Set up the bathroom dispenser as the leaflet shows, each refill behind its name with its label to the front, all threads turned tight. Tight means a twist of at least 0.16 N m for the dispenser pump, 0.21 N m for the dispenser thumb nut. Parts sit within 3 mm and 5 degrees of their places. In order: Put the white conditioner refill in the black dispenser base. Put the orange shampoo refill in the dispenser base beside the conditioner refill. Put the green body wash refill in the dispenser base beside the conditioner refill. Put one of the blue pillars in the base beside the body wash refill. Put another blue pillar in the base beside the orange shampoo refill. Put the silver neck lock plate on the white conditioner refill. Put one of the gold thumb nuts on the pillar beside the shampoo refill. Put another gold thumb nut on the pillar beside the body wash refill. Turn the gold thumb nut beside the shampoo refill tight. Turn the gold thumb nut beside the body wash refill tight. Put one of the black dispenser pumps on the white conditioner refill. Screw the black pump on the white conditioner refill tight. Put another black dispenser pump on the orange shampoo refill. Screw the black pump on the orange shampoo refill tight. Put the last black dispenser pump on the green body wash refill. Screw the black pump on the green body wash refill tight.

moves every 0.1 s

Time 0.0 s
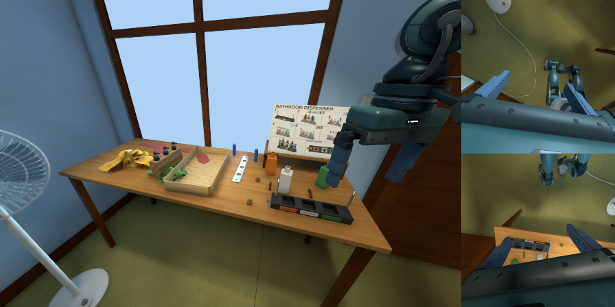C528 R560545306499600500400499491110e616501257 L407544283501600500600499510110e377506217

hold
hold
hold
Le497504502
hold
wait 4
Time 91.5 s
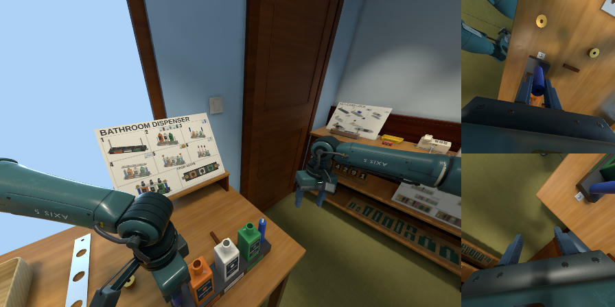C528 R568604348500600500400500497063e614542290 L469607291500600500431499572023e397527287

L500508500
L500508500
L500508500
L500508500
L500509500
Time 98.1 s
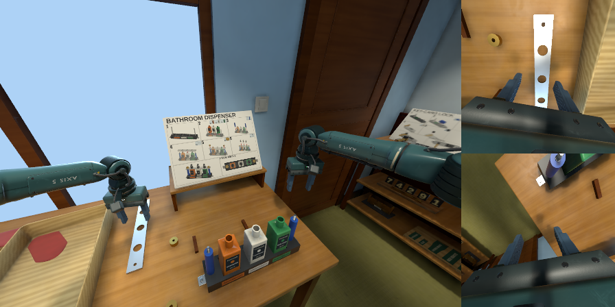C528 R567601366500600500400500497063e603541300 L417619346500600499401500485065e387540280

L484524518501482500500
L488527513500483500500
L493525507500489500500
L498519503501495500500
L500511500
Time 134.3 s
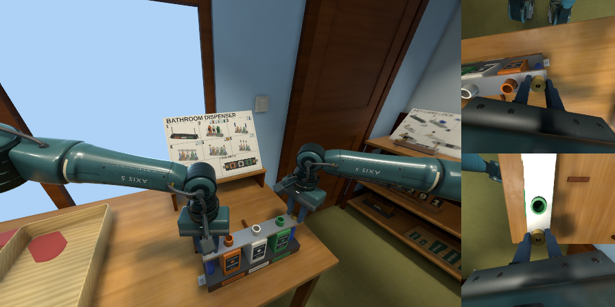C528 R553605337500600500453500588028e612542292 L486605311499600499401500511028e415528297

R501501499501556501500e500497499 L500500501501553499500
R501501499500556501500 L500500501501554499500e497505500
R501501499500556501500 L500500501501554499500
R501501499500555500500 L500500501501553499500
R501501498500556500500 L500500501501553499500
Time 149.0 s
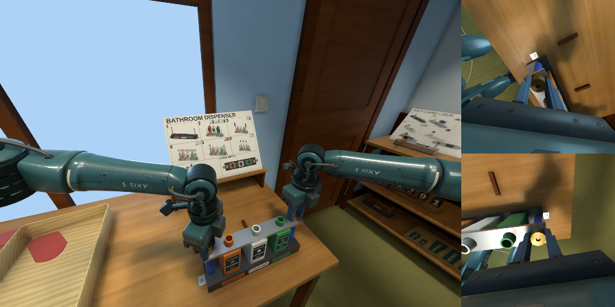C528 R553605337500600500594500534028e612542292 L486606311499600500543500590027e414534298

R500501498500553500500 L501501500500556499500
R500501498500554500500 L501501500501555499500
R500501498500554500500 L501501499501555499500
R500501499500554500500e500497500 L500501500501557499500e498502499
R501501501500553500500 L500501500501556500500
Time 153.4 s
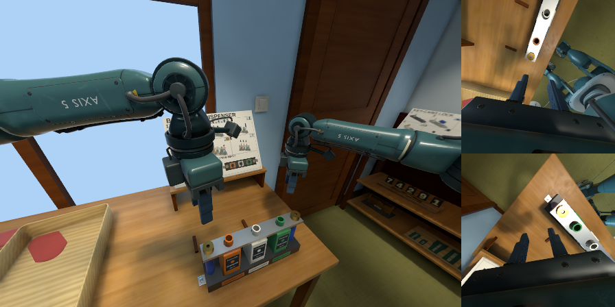C528 R551589354500600500479500402040e603535299 L487559302500600500549500413039e413515291

L502452484e505475488
L501453484e506474487
L501455484
L501466487
L501479491
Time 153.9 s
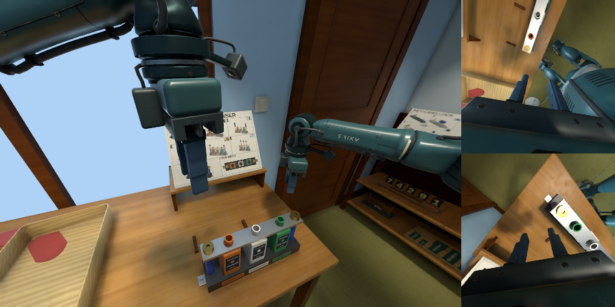C528 R551589354500600500479500402040e603535299 L488536294500600500549500413039e416504285

L501491496
hold
L500500500
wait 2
B500503504
B501508512
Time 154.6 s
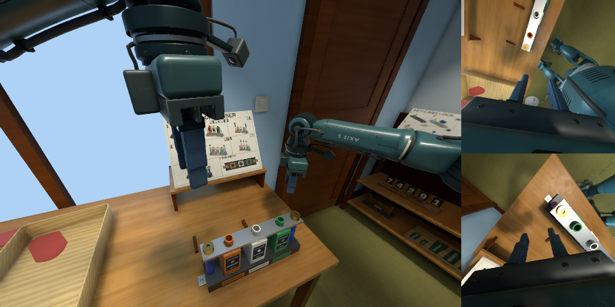C528 R551589354500600500479500402040e602535299 L488533293500600500549500413039e416503285

B501514521
B502519529
B502524536
B502528542
B502531548
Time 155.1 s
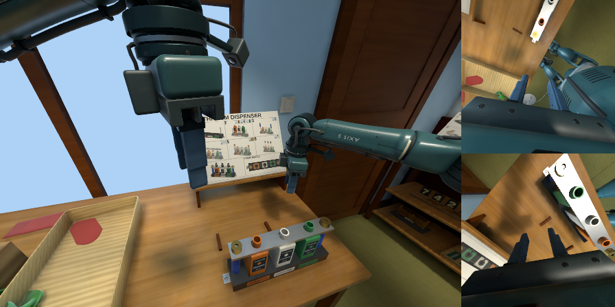C528 R551589354500600500479500402040e602535299 L488533293500600500549500413039e416503284

B502534552
B503536555
B503537556
B502537556
B502536555
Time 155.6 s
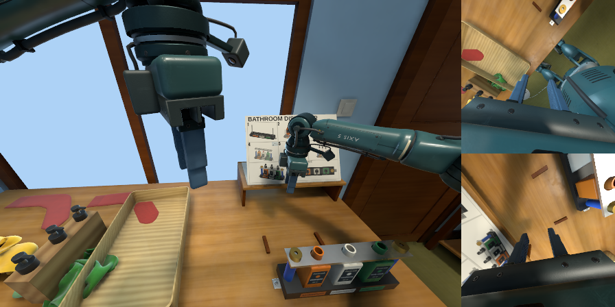C528 R551589354500600500479500402040e603535299 L488533293500600500549500413039e416503284

B502534552
B502531548
B502528543
B502524536
B502519529
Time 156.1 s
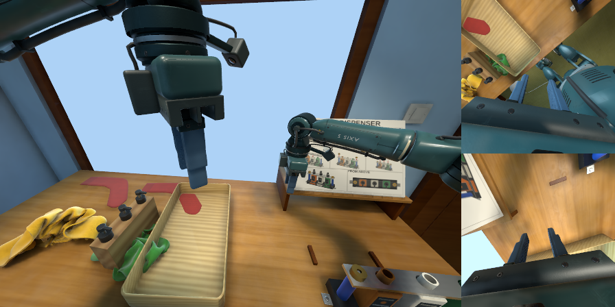C528 R551589354500600500479500402040e603535299 L488533293500600500549500413039e417503285

B501513521
B501508513
B501504506
B503505508
B507510517
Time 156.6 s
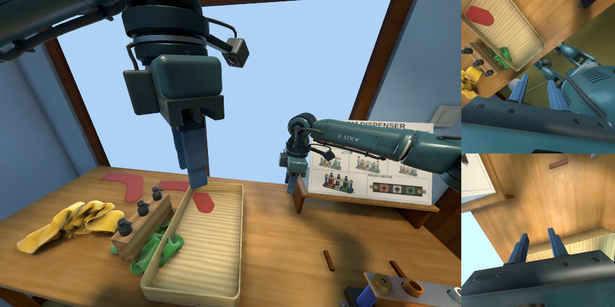C528 R551589354500600500479500402040e602535299 L488533293500600500549500413039e416503285

B512517530
B516523541
B519528550
B521532557
B523536562
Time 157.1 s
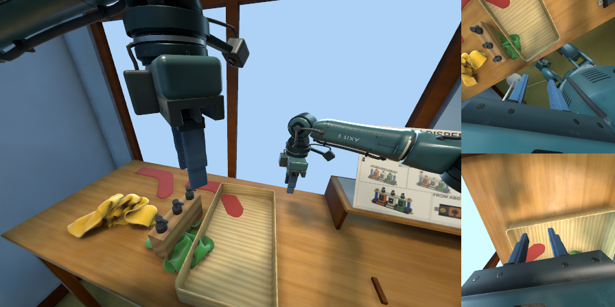C528 R551589354500600500479500402040e602535299 L488533293500600500549500413039e416503285

B524537565
B524537565
B523536563
B521534559
B519530553
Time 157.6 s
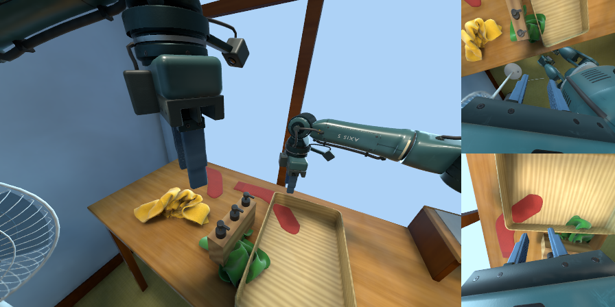C528 R551589354500600500479500402040e603535299 L488533293500600500549500413039e416503284

B517525545
B513519535
B509513524
B505507512
hold
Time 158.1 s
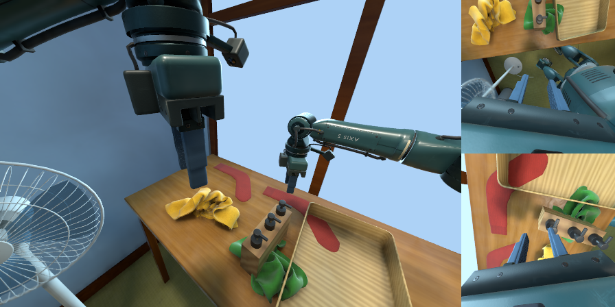C528 R551589354500600500479500402040e603535299 L488533293501600500549500413039e417503285

hold
hold
hold
hold
hold
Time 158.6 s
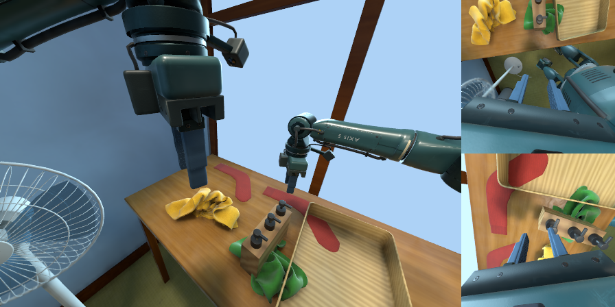C528 R551589354500600500479500402040e603535299 L488533293500600500549500413039e416503285

hold
R500501499500495500540
R499503499500490500540
R499505499500485500537
R499506498500482500500
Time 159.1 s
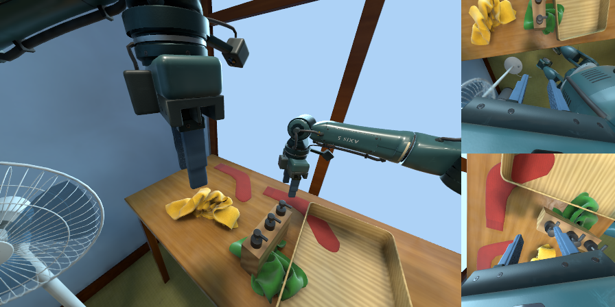C528 R551590353500600500496500400067e603536299 L488533293500600500549500413039e416503285

R499507498500481500500
R498507498500480500500
R498506498500480500500
R498506498500481499500
R499506498500481499500
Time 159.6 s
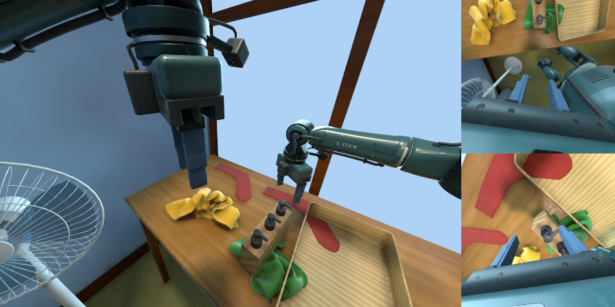C528 R550594352500600500531500405082e603538299 L488533293500600500549500413039e416503285

R498506497499480500500
R499506498500481500500
R499506498500481500500
R499506498500481500500
R498506498500481500500
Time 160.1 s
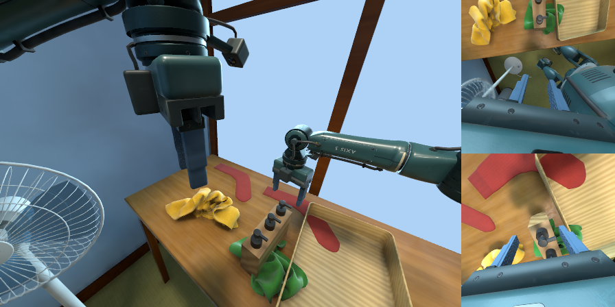C528 R549597351500600500563500422082e603540299 L488533293500600500549500413039e416503285

R498505498500485500500
R499504499500490500500
R500502500500495500500
hold
hold
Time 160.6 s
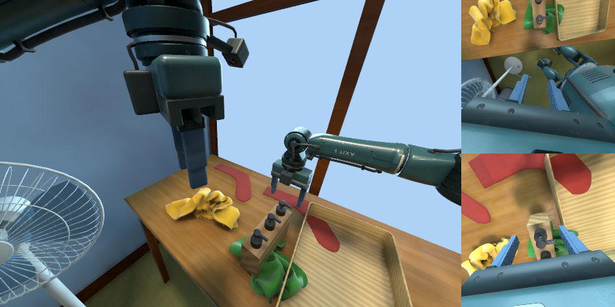C528 R549598351500600500573500431082e604541299 L488533293500600500549500413039e416503285

R500508499500500500500
R499517498499499500500
R499525498e498506502
R499527499
R500528500
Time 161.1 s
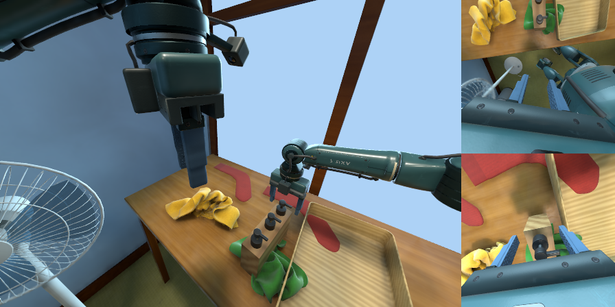C528 R549609350500600499573499432082e603543300 L488533293500600500549500413039e417503284

R500527500
R500520500
R500512500
R500505500
hold
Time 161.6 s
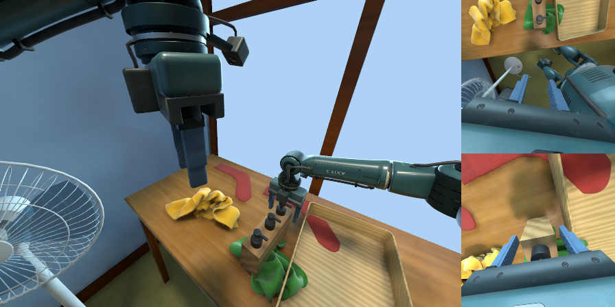C528 R549617350500600499573499432082e603547300 L488533293500600500549500413039e416503284

R500500500
R500500500500500500460
R500500500500500500460
R500500500500500500460
R500500500500500500460
R500500500500500500460
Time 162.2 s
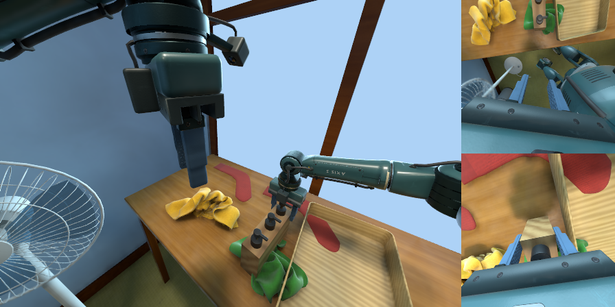C528 R549617350500600499573500432060e603547300 L488533293500600500549500413039e416503284

R500500500500500500490
R500500500500500500490
R500500500500500500490
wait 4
R499500501
R498500502
R497500503
R496500504
R496500504
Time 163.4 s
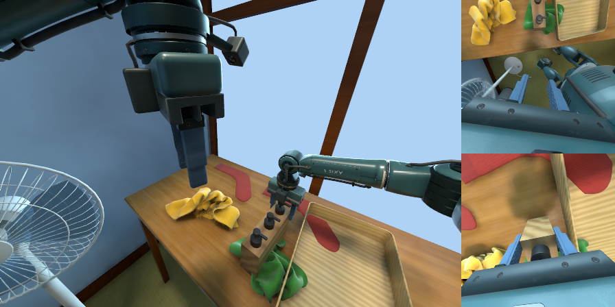C528 R548617351501600499574499432060e602547301 L488533293500600500549500413039e416503285

hold
hold
hold
R493500506
R488500513
R484500519501502501500
